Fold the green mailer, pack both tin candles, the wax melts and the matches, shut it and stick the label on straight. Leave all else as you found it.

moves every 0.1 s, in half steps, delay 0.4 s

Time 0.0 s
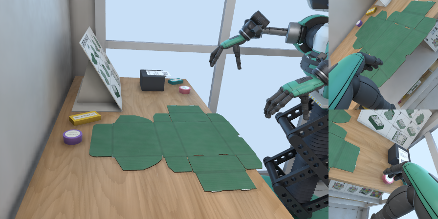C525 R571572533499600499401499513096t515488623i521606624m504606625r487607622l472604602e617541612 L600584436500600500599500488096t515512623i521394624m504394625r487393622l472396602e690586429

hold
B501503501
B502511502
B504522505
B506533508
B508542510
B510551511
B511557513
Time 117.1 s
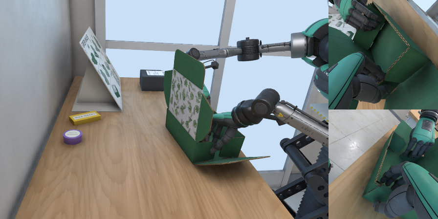C525 R540606472502600493530493405040t516526624i521579625m505581625r488576622l472570610e595557545 L541607415466593488534500406000t515461624i522449626m503450625r487452620l472453609e634580358

hold
R497508505t500503500l500499500
Rt500503500l500500499 Lt505472487i498516493r500504498
Rt500503500
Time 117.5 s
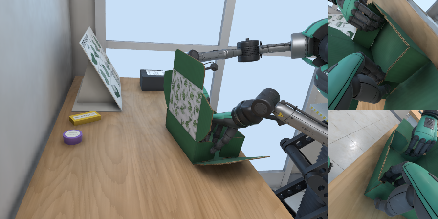C525 R539608473502600493531493405035t515530624i521579625m505581625r488576622l473570610e595558546 L541607415466593488534500406000t515461624i522449626m503450625r487452620l472452609e634580358

Rt500503500r500499500
Rt500503500r500499500l500499500 Li502519492r501505497
Rt500504500r500499500 Li502520491
Rt500504498i500497500m500499500l500504501
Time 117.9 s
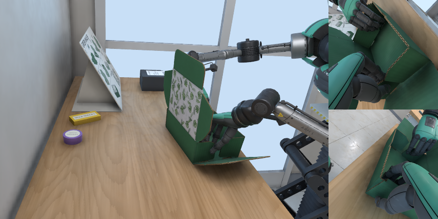C525 R539609474502600493531493405031t515534624i521579625m505581625r488576622l473572609e596558546 L542607415466593488534500406000t515461624i519449626m503450625r488451620l472452609e634580358

Rt502516493i500491499m500495499r500497499 Li500518492
Rt503526487i500485498m500492498r500496499l500503500 Li498516493
Rt504528486i500492500m499491500r500491500l500489500
Ri501495501m498494502r498494502l499490500
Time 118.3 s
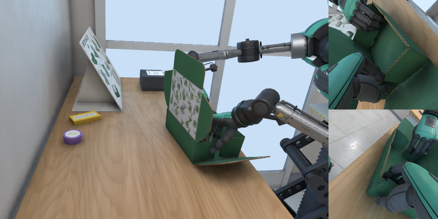C525 R539609474502600493531493405029t515536625i521579625m505581625r487577622l473573609e596558546 L542607415466593488534500406000t515461624i521449626m503450625r488451620l472452609e634580358

R501498494t503523489m499494502r499494502l499491500 Lt504472487i498517492r501504498l501500500
Rl499490500
Ri500496500l499490500
Rl499490499
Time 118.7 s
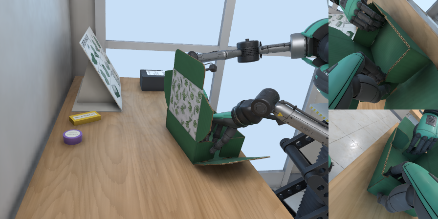C525 R539610475502600493530493405018t516542622i521575625m504576625r487576621l473574609e596558546 L541607415466593488534500406000t515461624i521449626m503450625r488452620l472452609e634579358

Ri500496500m500497499r500497499l500488498 Ll499500500
Ri500496500
hold
hold
L500506498t502482493i499511496m501506497r500502499l501500500
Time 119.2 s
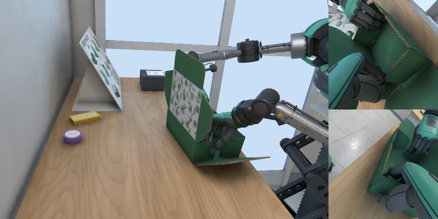C525 R539610474502600493532493405016t516542622i522573626m503573627r486573624l471569610e596558546 L541607415466593488534500406000t515461624i521449626m503450625r488452620l473452609e634579358

L500502498t501496499i500503499m500502499r500501500l501500500
L500492498t500501500i500499500m500499500r500499500l500499500
L502478499t500501500i500496501m500498500r500499500l499498500
L503450497502500500500t500500499i500496501m500498500r500498500l499497500
Rr500496500 L506428493504498499500t501500499i500497500m500497500r500497500l499497500
Rt501521489i500492499m500497499l500493499 L515426479513496495500t501506500i500490501m500491500r500492500l501494500
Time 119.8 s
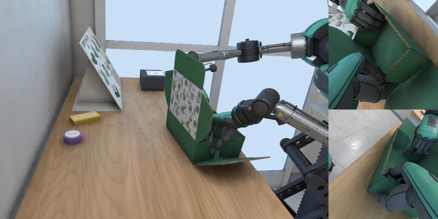C525 R539610474502600494532493405016t516542622i522573627m503573627r486572623l471568610e595558545 L541607415466593488534500406000t515462624i521449626m503450625r488451620l472452609e634579358

Rt499518490i500490499m500496499r500497501 L524438467525494491500t500513500i500483500m500486500r500487501l500485501
R501500502500504500500t497518491r500497500l501496499 L528452457531494491500t500516500i500480500r500483501l500482501
R505500505500506500500t497517491r500496500 L527458455533494489500t500517500i500481499m501487500r500481501l500480501
R507500512500508500500r500496500l502495499 L523460456534496487500t500511500i500486498m501486500l500487500
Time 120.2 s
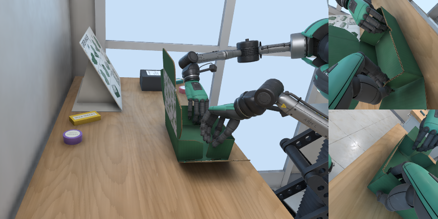C525 R539610474502600493531493405015t519545622i521576627m503574627r486571623l471564610e595558545 L542598414467594489535501406002t515465624i521449626m503447625r488449620l472449609e633577357

R511500515500510500500 L518460459534500487500t500504500i500492499r500491500l501489499
R512500517500512498500 L516464458534502487500r500496500
R512500517502512499500 L514472456533502489500
R513500515502512500500 L515488446533502497500
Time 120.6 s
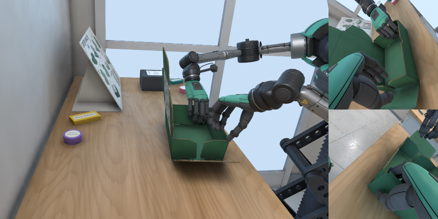C525 R539610474502600493529493405014t519546622i521576627m503573626r486569624l471562610e596559547 L547587407472596506539517410034t515480624i521430626m503433625r488431621l472430610e640573352

R513500513500512500500 L517506436532502505500
R512500511500510500500 L523522427532502512500
R508498510500508500500e508492518 L526530424532500514500
R503502505 L527540428530498513500
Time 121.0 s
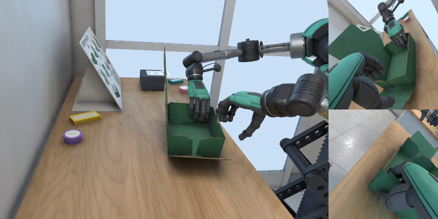C525 R541610477502600493523493403014t519545622i521576627m503572626r486568624l472562610e599559553 L551580401479594526541533415048t515485624i521422625m504422625r488422622l473420609e644574351

R501504502 L526548440524496512500
R500508500 L518560465515496508500
R500506500 L507570489
R500506500 L499576506
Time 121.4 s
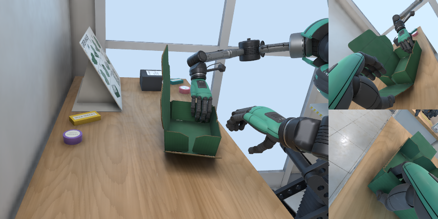C525 R544610480501600493515493401013t519545622i521576627m503572626r486567624l472561610e601559558 L555582387474582550537557426048t515484624i521422625m504422625r488422622l473419609e651582354

L498572510
R500506500 L499548506
hold
hold
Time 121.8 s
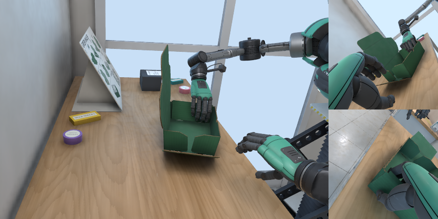C525 R544610480501600493515493401013t519546621i521576627m503572626r486567624l472561609e601559559 L559591379468574559535567435048t515484624i521422625m504422625r488422622l473419609e656589360

hold
hold
hold
L501498502
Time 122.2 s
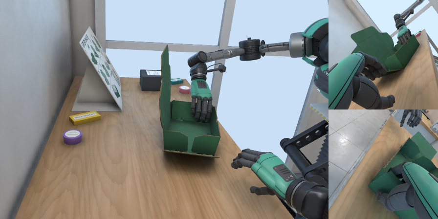C525 R544610480501600492515492401013t519546621i521576627m503572626r486567624l472561609e601559559 L559603380468574559535567434048t515484624i521422625m504422625r488422622l473419609e656592362

L503496505
L503496503
hold
hold
hold
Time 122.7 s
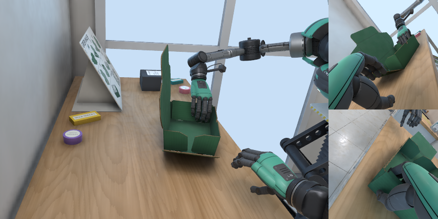C525 R544610480501600492515492401013t519546621i521576627m503572626r486567624l472561609e601559559 L559603380469575559535567434048t515484624i521422625m504422625r488422622l473419609e656592362

R500508500 L484502480500512500500
L468504462500522500500
R500510500 L452504460500526500500
R500510500 L442504476500526500500
R500510500 L430502494500522500500
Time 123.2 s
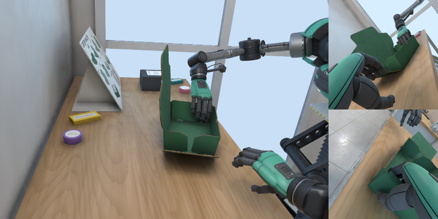C525 R544610480501600492515492401013t519546621i521576627m503572626r486567624l472561609e601559559 L559602380469575559535567434048t515484624i521422625m504422625r488422622l473419609e657592362

L422500509500518500500
L427498516498512500500
L434498520498508500500
L448498523498504500500
